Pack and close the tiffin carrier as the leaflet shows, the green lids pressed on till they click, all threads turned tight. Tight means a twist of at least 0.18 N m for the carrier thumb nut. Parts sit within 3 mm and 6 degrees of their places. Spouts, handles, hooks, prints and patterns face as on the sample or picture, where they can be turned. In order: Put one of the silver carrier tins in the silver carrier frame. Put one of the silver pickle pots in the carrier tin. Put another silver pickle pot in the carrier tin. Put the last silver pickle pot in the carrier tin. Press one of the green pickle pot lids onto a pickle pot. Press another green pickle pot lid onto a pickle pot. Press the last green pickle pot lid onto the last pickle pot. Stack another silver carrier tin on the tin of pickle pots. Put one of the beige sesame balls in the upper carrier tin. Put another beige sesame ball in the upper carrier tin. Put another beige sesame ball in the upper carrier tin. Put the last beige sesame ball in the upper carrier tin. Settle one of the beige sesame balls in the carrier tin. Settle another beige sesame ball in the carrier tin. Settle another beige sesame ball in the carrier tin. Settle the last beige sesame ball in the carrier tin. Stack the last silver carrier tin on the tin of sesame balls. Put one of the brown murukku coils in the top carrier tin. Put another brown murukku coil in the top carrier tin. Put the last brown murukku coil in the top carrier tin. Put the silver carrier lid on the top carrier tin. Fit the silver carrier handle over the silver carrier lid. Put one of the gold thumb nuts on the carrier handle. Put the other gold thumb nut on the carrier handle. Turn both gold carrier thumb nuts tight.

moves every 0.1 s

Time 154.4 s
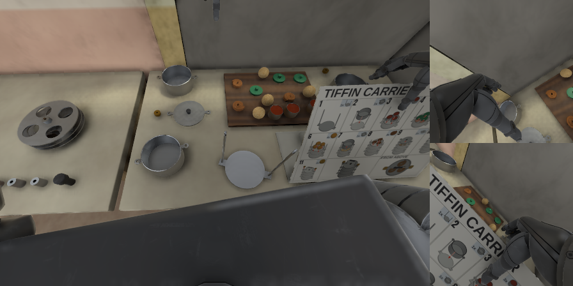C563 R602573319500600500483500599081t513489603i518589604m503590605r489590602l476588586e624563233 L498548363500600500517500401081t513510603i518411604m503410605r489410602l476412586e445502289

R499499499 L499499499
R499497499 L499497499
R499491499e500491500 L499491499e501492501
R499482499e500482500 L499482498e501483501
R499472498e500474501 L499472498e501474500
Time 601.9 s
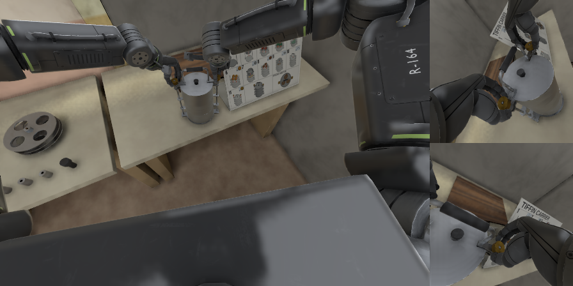C563 R501606372501600499510500600023t513521605i520556605m505557606r491536547l481535543e564532320 L463607366500600499466499406023t512479604i520443606m506442606r492464547l482465543e407536293

R501500498500431501500t499499500i500501500e541504491 L500498500501431500500t500501500
R501499498500430501500 L500498500502429500500
R501498499501432501500t500499500m500501500r500500501l501499502 L500498500502431501500e549496520
R500497500502445502500i500501501r501497503l500499503 L500498499502444501500i500499500m500499500r500500501l500500501
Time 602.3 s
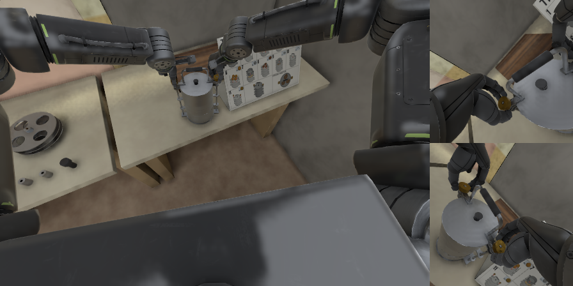C563 R501607371502600498442503582025t512520605i520557605m505558606r491536547l482535543e574533317 L463607366501600499535499406025t512480604i520442605m506442605r492464547l482465543e417534298

R500497501502464503500 L500498498501463501500r500503503l500502504
Ri500501500r500498503l500500502 L500499498r500502505l500501503
Lm499500500r500501503l501502504
Rr500501504l500500501 Lt501500500i499500500r500500502l500500502
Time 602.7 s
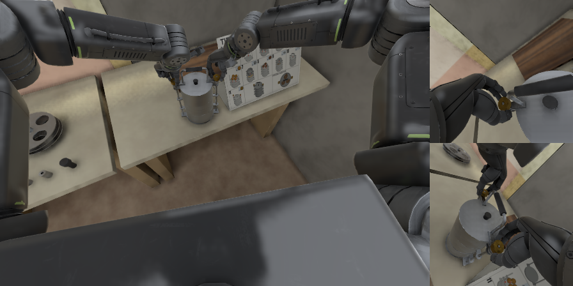C563 R501606371500600500420500560026t512520605i520558605m505559606r492533551l481534546e578537316 L463606366500600500563500422026t512480604i521441606m506441605r492466551l482466546e424533300

R498499498500499500500l500500501 Lr500500502
Rl501498503 Ll500500501
Rr500500502l501499503 Lr500500502l500500501
Lr500500502
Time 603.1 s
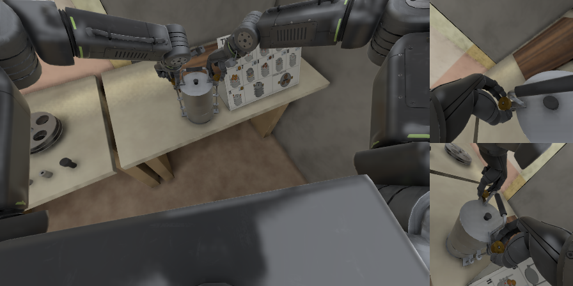C563 R501606371500600500420500560026t512520605i520558605m505559606r492534554l482533549e578538317 L463606366500600500563500423026t513480604i520441606m505441605r492466553l482467548e425534300

R500499499l500500501 Ll500500501
Lr500500502
L499499499l501501502
Ll501501501
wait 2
R500500498500501500500t500504500i500498500m500497500 L499500499500501500500t500498500i500503500m500503500
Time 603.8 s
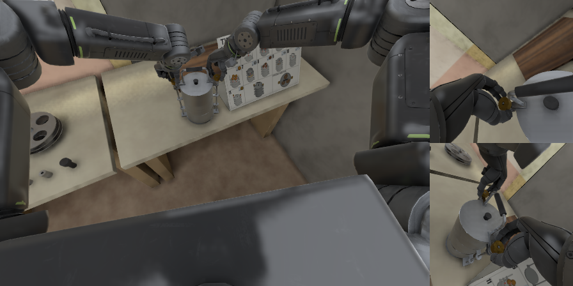C563 R501606371500600500420500560026t512520605i520558605m505559606r492534555l482533550e578538317 L463606366500600500563500423026t513480604i520441606m505441605r492467556l482467550e424534300

R500500498500503500500t500506500i500496500m500494500 L499500500500503500500t500496500i500506500m500505500
R500500498500509500500i500496500 L499500499500509500500t500496500m500505500
R499500498500517500500t501500500i500495500e494493501 L499499499500517500500t500498500i500504500m500504500
R499501498500532499500t501508498i499497499m500496498e492495502 L499499499500533499500t500492498i500504498m500503498r500500499e477497491
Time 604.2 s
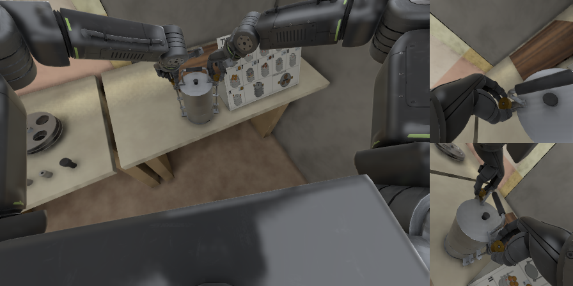C563 R501606371500600499426500568021t512522605i520555606m505555606r492534555l482533550e577536316 L462606367500600500555500416021t513478605i520445606m505445606r492467556l482467550e423534300

R500500498500547499500t502517495i499494498m500492496r500500498l500500498 L499499499500548499500t501484495i499508497m500506497r500500498l500500498
R500500499501561499500t503524491i498491497m500489495l501500498 L500500498500561499500t502477492i499510496m500509496r500500497l501500498
R499499499502570500500t504522492r500500497 L500499498501569500500t501478492m500508497e460506482
R499498500502572500500t504520493i498489497m499488495l501501498 L500499498501571499500i498511497m500509497r500500497l501500498
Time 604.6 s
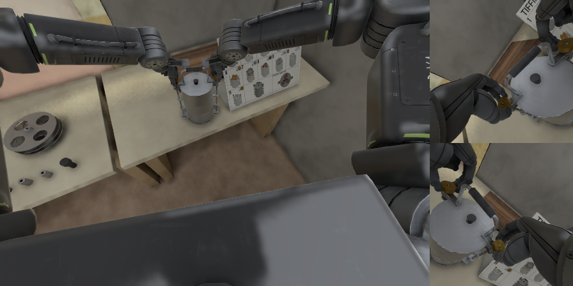C563 R502607371500600498478502598018t511525604i520555605m506555605r492534553l483533548e573535318 L463607367499600498497498400017t514475604i521445605m505446605r492467553l483467548e412533296

R499498500502570500500r500500498e448495510 L499498499502569499500m500510496
R500498500502561500500r500500498l500500498e447492507 L500498500502560498500r500500498l500500498
R500498499502543499500t504521492i499491497m500490496r500500498l500500498 L500498500503542498500t501481494i498513496r500500498l500500498
hold
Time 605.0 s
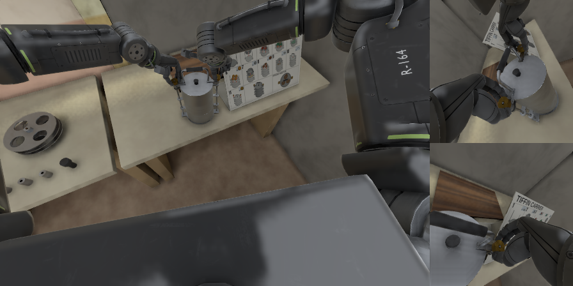C563 R502606371499600500537500593017t511524604i520554605m505554605r492534551l482534546e559533321 L463607366500600499441499419017t513475604i520445605m505445605r492467551l483467546e405539292

Rr500500498l500500498 Lt501480493r500500498l500500498
L501498499501504500500
hold
Rt505519494i498492498m499491496r500501498l500501499 L500499499r500499499l500499499
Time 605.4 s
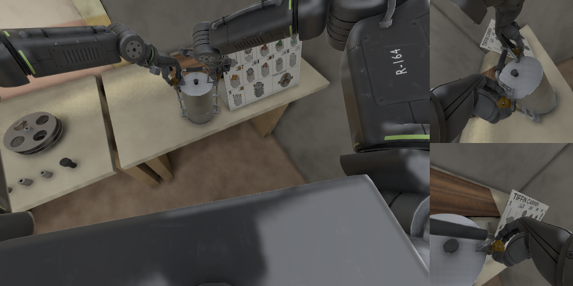C563 R502606371500600500542500591017t511524604i521554605m506554605r492534549l482534544e556532321 L463606367500600500437500422017t514476604i521446605m505446605r492467549l482467544e404541292

Rt505521492i498491497m499490495
hold
R500499499500498500500t503514496i499494498m500493497 L500499499500497500500t500486496i498508498m500506498
R500499499500491500500t500503500i500499500m500499500r500500501 L500499499500490500500t500497499i500502499m500501499
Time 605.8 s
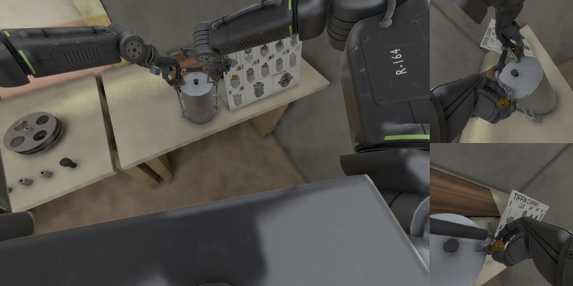C563 R502606371500600500541500591018t512524604i520555605m505554605r492534548l482535543e556532321 L462607367500600500438500422018t514476604i521445606m505446605r492466548l482466543e404541292

R500499499500480500500t499499500i500501500m500501500 L500499499500480500500t500501500i500499500m500499500
R500499499500465500500t499499500i500501500m500501500l500499500 L500499498499466500500t500501500i500499500m500499500
R500499499500452500500t500498500i500502500m501502500e535498494 L500499498499453500500t500501500i500498500m500498500
R501499499500441500500t500498500i500503500m501502500 L501499499500441500500t500502500i500498500m500497500
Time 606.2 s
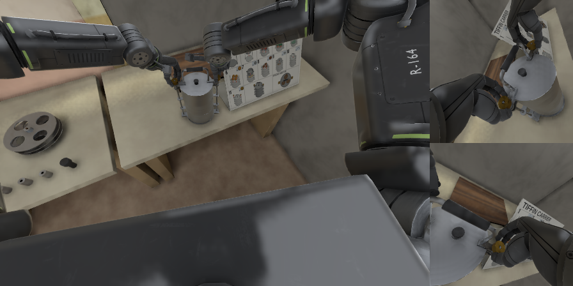C563 R501606372501600500507500600023t512521605i520557605m505557605r492534549l482534543e563532320 L463607366500600498468498405022t513478604i521443606m505443605r492466548l482466543e407535293

R502500498500433501500i500502500m500502500 L501499500501432500500i500498500
R502499498500430501500t499499499 L501498500502429500500
R501499499500431501500 L501498500502431501500r500501501l500501501
R500498500501440502500t500499500r500500501l500500501 L501498500502439501500i499500500r500500503l500501502
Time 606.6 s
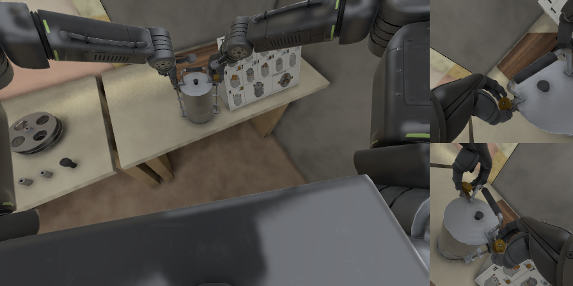C563 R502607371502600498440503580026t511520604i520558605m505559606r492534549l482534543e574534317 L462607367501600499538499408026t513480604i521441606m505442605r492467549l482467544e416532297

R499497501502458502500 L500499498501457501500r500501503l500501504e533504513
Rr500500502l500500502 L500499498l500500503
Rr500498503l500500503 Lr500500502
Rt501501500 Ll500500501
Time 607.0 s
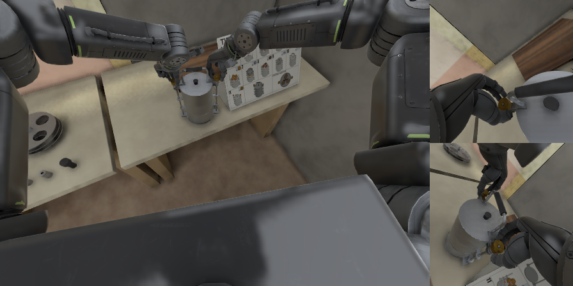C563 R501606371500600500420500560027t512519604i520558605m505559606r492533551l482534546e578538317 L462606367500600500563500422026t513480604i520441606m505442605r492467552l482467547e424533300

Rr500499503 Lr500499503l500500501
Rr499501503l501499503 Lr500500502l500500501
Rl501499503 Ll501500501
Rr500501502
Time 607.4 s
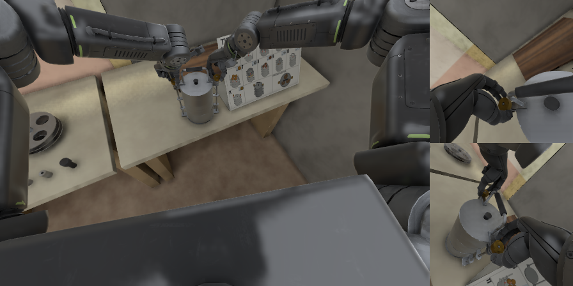C563 R501606372500600500420500560026t512520604i520558605m505559606r491534555l482533549e578538317 L462606367500600500563500422026t513480604i520441606m505442605r492467554l482467548e425533300

Ll500500501
R499500498 Lr499500501l500500501
hold
Ll500500501
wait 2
Rt500504500i499497500m500496500 L500499498500501500500t500496500i500505500m500503500
R499500498500503500500t500505500i499496500m500494500 L500499498500503500500t500495500i500506500m500504500
R499499498500508501500t501500500i500496500 L500499498500508500500i500506500m500504500
